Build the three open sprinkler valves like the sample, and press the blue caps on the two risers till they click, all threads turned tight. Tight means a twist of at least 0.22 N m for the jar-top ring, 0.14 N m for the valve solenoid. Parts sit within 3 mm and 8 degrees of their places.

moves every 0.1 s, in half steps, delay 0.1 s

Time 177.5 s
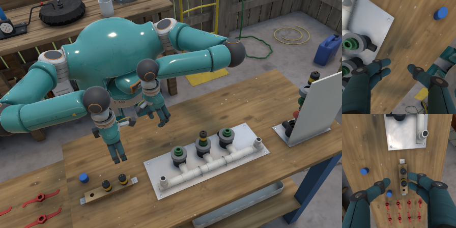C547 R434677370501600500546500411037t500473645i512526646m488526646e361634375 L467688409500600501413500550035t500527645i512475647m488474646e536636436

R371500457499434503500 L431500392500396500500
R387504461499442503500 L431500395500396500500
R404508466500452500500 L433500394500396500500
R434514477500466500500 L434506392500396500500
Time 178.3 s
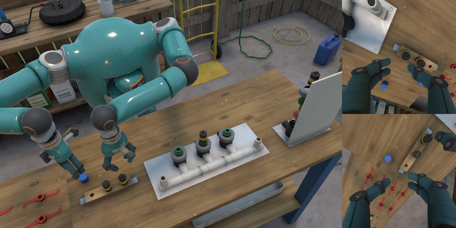C547 R403680360500600500585500447037t500473645i512526646m488526646e334636385 L441694367500600501442501418035t500527645i512475647m488474647e495637418

L489534483500464500500
L498520497498484501500
L500510500498496501500
hold
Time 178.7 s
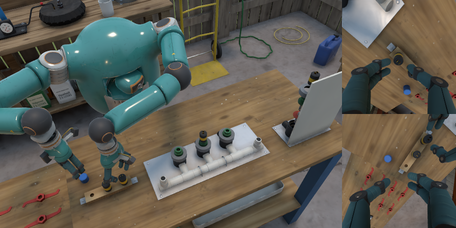C547 R403680360500600500585500447037t500473645i512526646m488526646e334636385 L440699365500600500457500410035t500527645i512475647m488474647e493640417

hold
hold
L504502499t500498500i500502500m500502500
L506506498t500492498i500507499m500506499
L503518498t500497499i500503499m500503499
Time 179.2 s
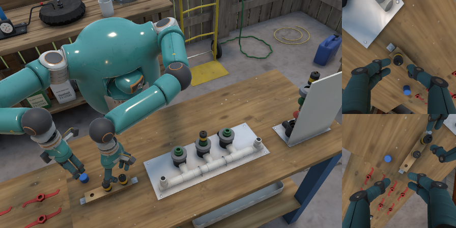C547 R403680360500600500585500447037t500473645i512526646m488526646e334636385 L440699365500600500456500410034t500526645i512475647m488475646e494640417

L502528499t500490497i500508498m500508498
L500532500t500503501i500498500m500499500
L500528500i500497501m500498501
L500522500
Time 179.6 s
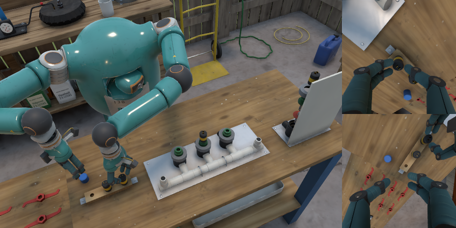C547 R403680360500600500585500447037t500473645i512526646m488526646e334636385 L440705364500600500456500410024t500521644i512480645m488480645e494644417

L500516500
L498508501
L500502500
L500500500
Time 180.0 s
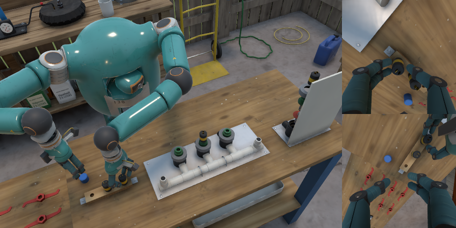C547 R403680360500600500585500447037t500473645i512526646m488526646e334636385 L440708364500600500456500410031t500525645i512477647m488477646e494645417

hold
Lt500497500i500504500m500504500
Lt500496500i500505500m500505500
L500502500t500496500
Lt500496500i500505500m500505500
R502500499500498500500 L500498500t500496500i500505500m500505500
R506502498500484500500 L500484500t500501500i500505500m500499500
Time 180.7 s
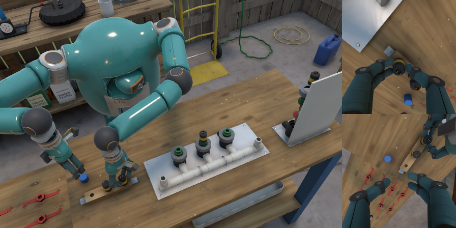C547 R403680360500600500585500447037t500473645i512526646m488526646e335636385 L440708364500600500456500410022t500521645i512482647m488481647e494645417

R514506500500466500500 L501464502500498500500i500505500m500499500
R526512499498440501500e523504487 L504430502500490500500i500505500
R539518497498414501500 L512402504502478499500t500493498i500504498m500506498
R555526499500400500500 L529386511502462499500t500481493i500512495m500516495
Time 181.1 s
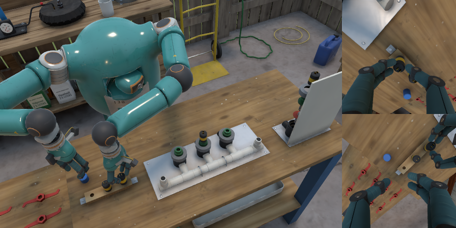C547 R408682359500600500598500479037t500473645i512526646m488526646e339638382 L441697365500600500461500408021t500522645i512488647m488481647e495637418

R564532498500394500500 L550388520502446499500t500470486i500519490m500524490
R559538498500392500500 L573410530502428499500t500499502i500502502m500502501
R549542498498392501500e542524484 L595438540502414499500t500506506i500497504m500498504
R533540499498396501500e525520490 L612468547503408498500t500507506i500497504
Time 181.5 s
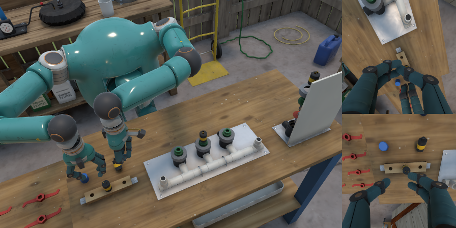C547 R420690359500600501584500555037t500473645i512526646m488526646e350644377 L453675370500600500507500400000t500506641i512496644m488494643e510626423

R520536501500404500500e514518495 L621490551503404498500t500500503i500501502m500501502
R508530502500428500500 L625500553502404499500t500496500i500503500m500505500
R503518498499454498500 L626500554502404499500t500495500
R500512500500476500500 L629502555504404499500t500493497i500506498m500505498
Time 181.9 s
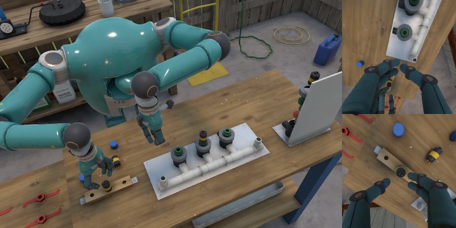C547 R424697359500600500536500593037t500473645i512526646m488526646e352648376 L480673381500600499570499429000t500509645i512495647m488493647e534623438

R500506500 L628500553504404499500t500482491i500515493m500514493
L625500553502404499500t500473482i500523487m500522487
L626500554502404499500t500479487i500518490m500517491
L625504553502406499500t500486492i500512494m500511495e554496594
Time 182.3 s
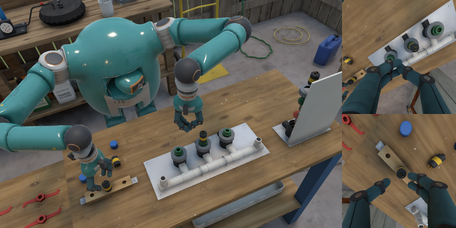C547 R424698359500600500529500596037t500473645i512526646m488526646e352648376 L508673393500600499600500494000t500502643i512500645m488499644e551622459

L623512549502410499500t500494497i500505497m500505498e541498588
L604526543502422499500t500500499i500500499m500500501e533506577
L580540533502438499500t500503501i500498501m500498501e524514556
L550542520502458499500e512510533
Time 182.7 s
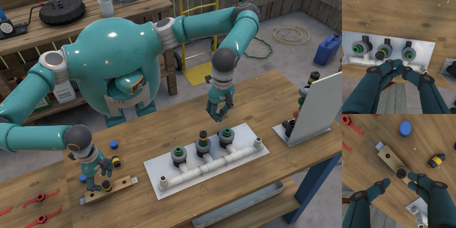C547 R424698359500600500530500596037t500473645i512526646m488526646e352648376 L532677404500600499584500554000t500504643i512498645m488497646e558623476

L520538508503476501500t500502500m500498500
L504526502500490500500t500501500
L500518500m500499500
L500512500
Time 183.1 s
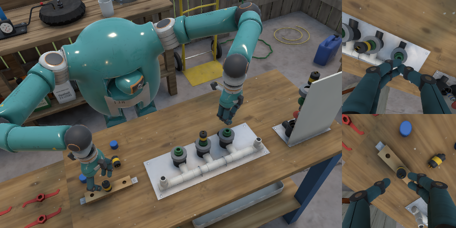C547 R424698359500600500530500595037t500473645i512526646m488526646e352648376 L537684406500600500575500567000t500505644i512498646m488496646e559625478

Li500499500
L499502498
hold
L500502500m500501500
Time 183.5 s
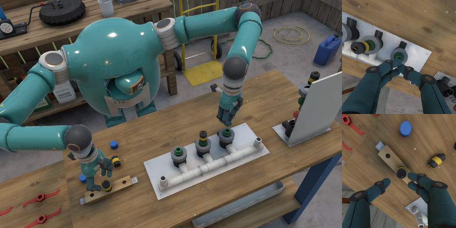C547 R424698359500600500530500595037t500473645i512526646m488526646e352648376 L537685406500600500575500566000t500506644i512497646m488496646e559625477

hold
hold
hold
R499486498 L493486500500508500500t500502500i500498500m500498500
R497470492 L479472497500518500500t500510501i500489501m500490501
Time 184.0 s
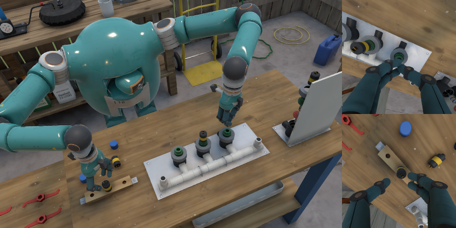C547 R424698359500600500530500595037t500473645i512526646m488526646e352648376 L537685406500600500575500566000t500506644i512497646m488497646e559625477

R491460477 L446466491499536498500t500519502i500480501m500482501
R486462459 L412472487499556498500t500520502i500478501m500480501
R480476439 L387482483496576498500i500484500
R477494431 L373492480493592500500i500492500
